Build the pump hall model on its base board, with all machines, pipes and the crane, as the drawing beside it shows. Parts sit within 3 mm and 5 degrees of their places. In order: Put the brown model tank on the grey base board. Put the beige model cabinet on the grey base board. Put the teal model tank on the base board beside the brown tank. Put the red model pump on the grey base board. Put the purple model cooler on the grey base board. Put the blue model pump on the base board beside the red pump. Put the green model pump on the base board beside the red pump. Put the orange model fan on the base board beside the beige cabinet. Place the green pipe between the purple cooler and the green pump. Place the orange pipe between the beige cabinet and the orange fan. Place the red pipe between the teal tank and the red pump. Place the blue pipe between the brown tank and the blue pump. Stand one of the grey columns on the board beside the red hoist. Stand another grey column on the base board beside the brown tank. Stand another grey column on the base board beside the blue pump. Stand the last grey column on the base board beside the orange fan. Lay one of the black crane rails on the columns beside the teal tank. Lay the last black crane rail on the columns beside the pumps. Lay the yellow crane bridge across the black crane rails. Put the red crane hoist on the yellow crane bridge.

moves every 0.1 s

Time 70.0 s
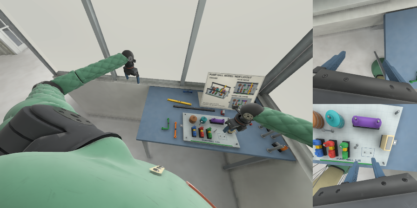C552 R619661321499600500597500525038e689572221 L448650432500600500587500450110e356600345

R554495489500467500522
R554495489500466499500
R552496488500465499510
R552494488500464499500
R553494488500464500503e501490479
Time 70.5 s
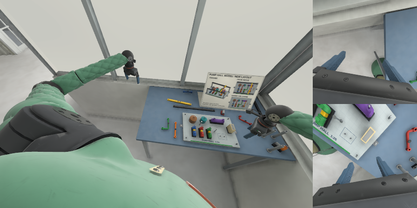C552 R647659316500600500564500577067e691565204 L448650432500600500587500450110e355600345

R551495488500465500500e501489481
R552495489501465500500
R553495489501465499500
R554495488500466499500
R554495488500468499500
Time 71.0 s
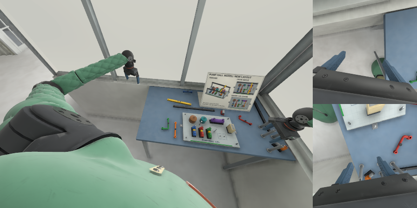C552 R674657311500600500507500600070e691561192 L448650432500600500587500450110e355600345

R554495488500469500500e500494493
R555496488500471500500
R555500489500475499500
R551512489500483499500
R544523490500490500500
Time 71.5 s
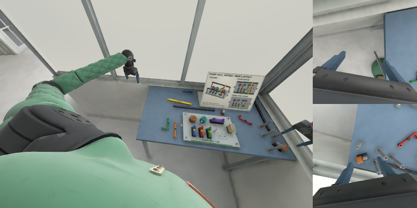C552 R702657306500600500462500592070e690559187 L448649432500600500587500450110e355600346

R529527493
R512526497e501507516
R501519500501500499500
R499511499
R499507498
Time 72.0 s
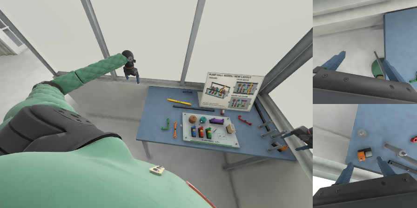C552 R709670304500600500458500591070e690563189 L448650432500600500587500450110e355600345

R499503499
hold
hold
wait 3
R499498500
hold
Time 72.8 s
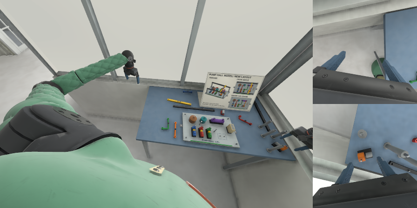C552 R709671304500600500458500591070e690563190 L448650432500600500587500450110e355600346

R499499500
hold
hold
R500511499
R500523499500499500500
R499534499
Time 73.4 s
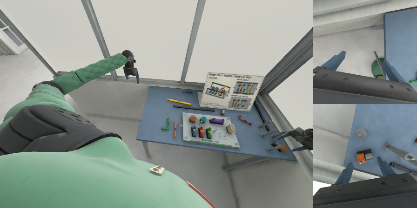C552 R709676305500600500457500591070e690565192 L448650432500600500587500450110e355600346

R500534500
R500527499
R500515499
R499507499e500504511
R499503499500500500475e500502511
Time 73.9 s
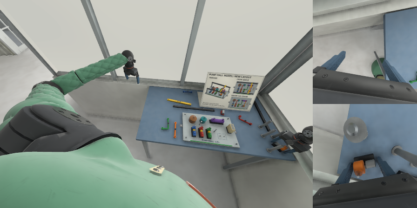C552 R709689304500600500457500590070e690570196 L448650432500600500587500450110e355600345

Re500502509
hold
hold
R500498499
R500493499
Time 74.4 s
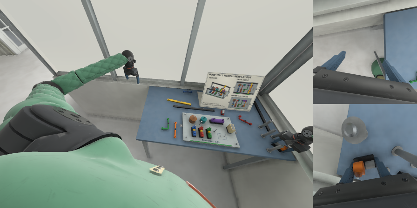C552 R709689304500600500457500590055e690570196 L448650432500600500587500450110e355600345

R500484499
R499469499
R498455499
R496443500e501483491
R491439501500498500500e501480492
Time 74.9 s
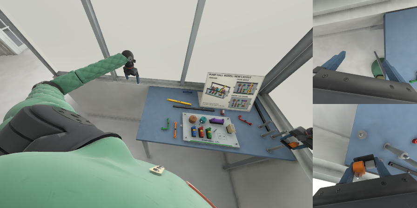C552 R708669305500600501457500590055e690564190 L448650432500600500587500450110e355600345

R476445504499494500500e501483497
R462456507499490500500
R450475510500485500500
R443490511500482501500
R439501510499479501500e502503520
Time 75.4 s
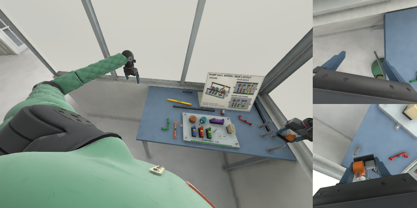C552 R686654309500600500437500578055e690559188 L448650432500600500587500450110e355600346

R441505510500478500500e502502525
R442506510500477500500e502502527
R442506510500476501500e501506531
R441507510500476501500e501506532
R440507510500477501500e500508536
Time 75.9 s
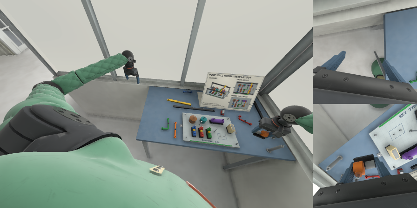C552 R656658314500600500411500545055e691560199 L448650432500600500587500450110e355600345

R441507510500479500500e499509539
R442507510500480500500e498508541
R442512510500482501500e497509543
R445518509501484501500e494514545
R455530507501490500500e493520541
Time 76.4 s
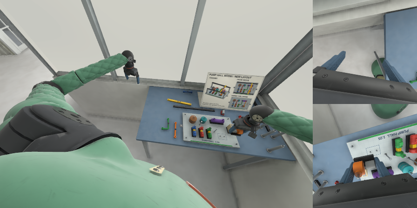C552 R626665320500600500401500514055e690564218 L448651432500600500587500450110e356600345

R466537505e492523536
R481535502
R493527499500500501500
R500518498
R501512498
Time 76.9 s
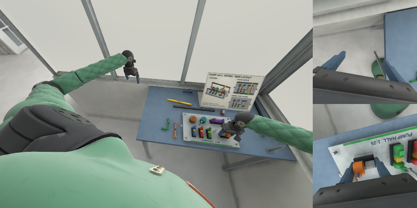C552 R619681321500600499401500512055e687573227 L448650432500600500587500450110e355600345

R500506499
R500503499
R500501499
hold
hold
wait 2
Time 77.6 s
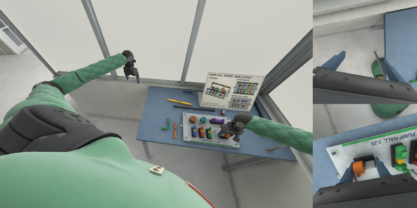C552 R619682321500600500401500512055e687574228 L448650432500600500587500450110e356600345

R501499499
R501499498
R501499498
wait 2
R500499499
R500500499
R500501500501499500500
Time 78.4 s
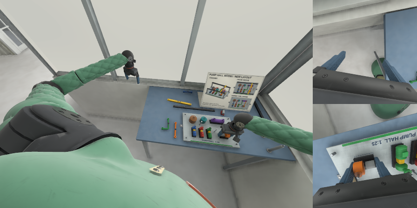C552 R619683321500600500401500512055e687575228 L448650432500600500587500450110e356600345

R500501500
R500502499
R501503499
R501503499
R500503499
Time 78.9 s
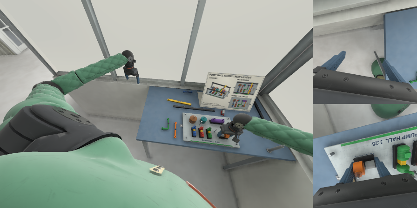C552 R619684321500600500401500512055e687575228 L448650432500600500587500450110e356600345

R500502498
R500501498
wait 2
R501500499500500500514
R501500499500500500511
hold
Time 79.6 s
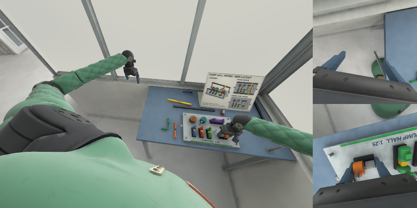C552 R620685321500600500401500512058e687576228 L448650432500600500587500450110e356600345

hold
hold
hold
R500493499
R500483499
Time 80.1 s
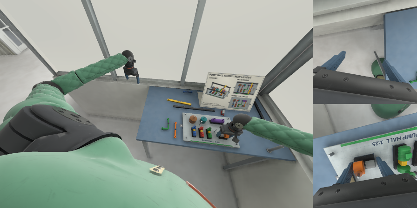C552 R619684321500600500401500512066e687576228 L448650432500600500587500450110e355600345

R496468500
R490452501e502481504
R476449504500500500503e500480515
R459459508500499500500e494488533
R443474512500499500484e488498549
